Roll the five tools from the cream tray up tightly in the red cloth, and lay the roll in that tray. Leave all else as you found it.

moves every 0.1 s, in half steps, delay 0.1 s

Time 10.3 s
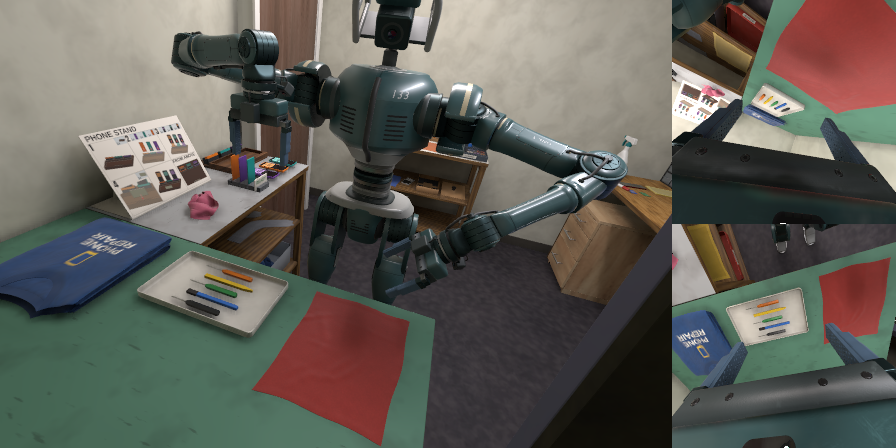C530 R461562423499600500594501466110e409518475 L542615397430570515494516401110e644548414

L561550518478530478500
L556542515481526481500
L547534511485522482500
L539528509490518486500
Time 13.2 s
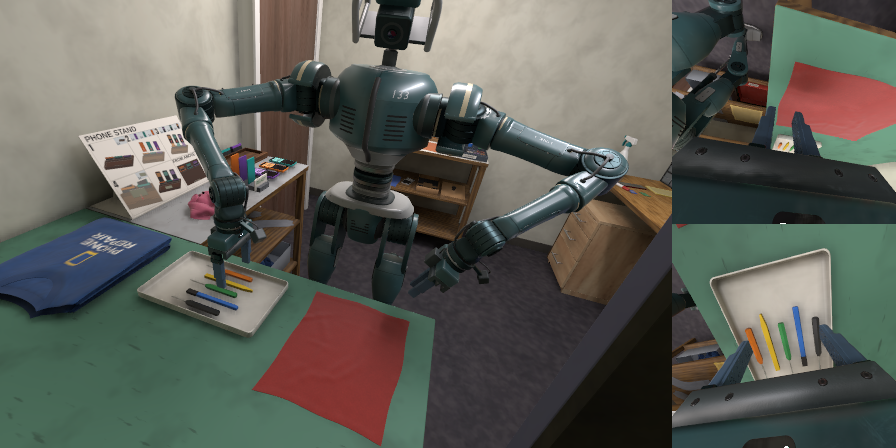C530 R448631405500600501469501405094e412547464 L560629401453586517467500406025e648547418

hold
hold
R472522495
R444544492500502500500
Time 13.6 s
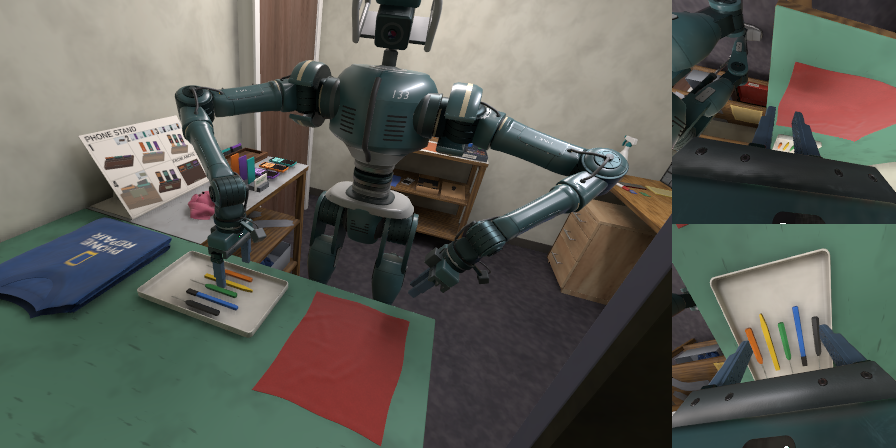C530 R448631405500600500470500405094e412547464 L560629401453586517467500406025e648547418

R429560491
R436562491498502499500
R460566495
R484568499
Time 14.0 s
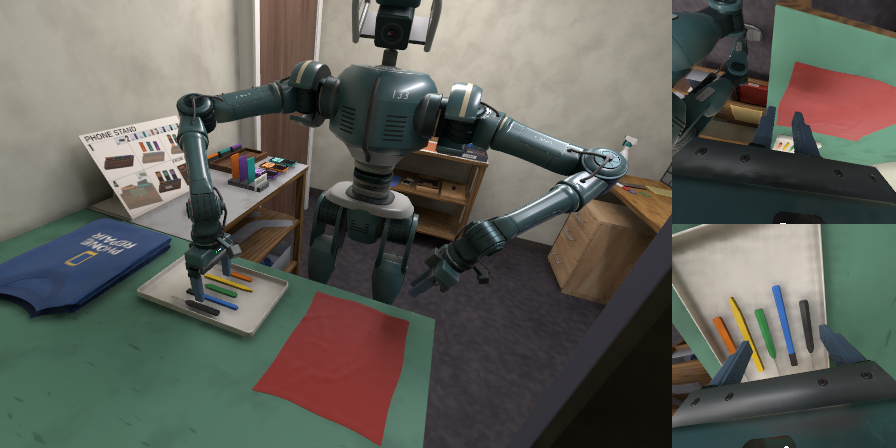C530 R434643403500600500468500405094e412552465 L560629401453586517467500406025e648547418

R498554499
R500534500
R501514498
R502506501
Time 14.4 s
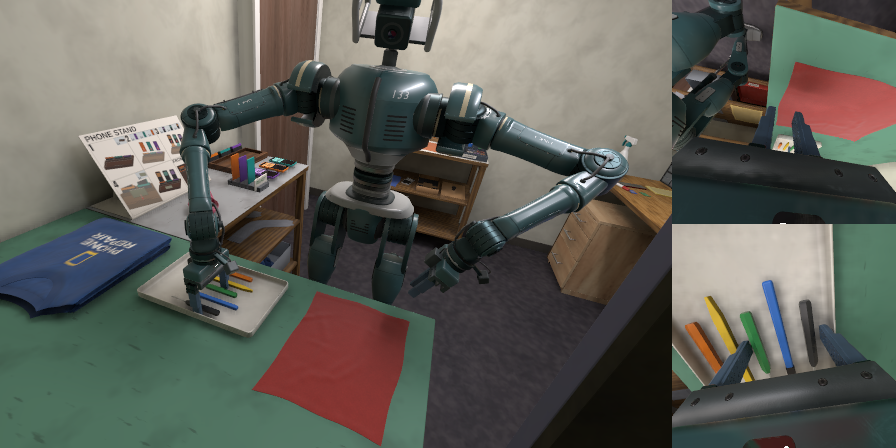C530 R433653403500600500468500405094e415558464 L560629401453586517467500406025e648547418

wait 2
R500498500
R500496500500502500460
R500496500500502500460
R500496500500500500460
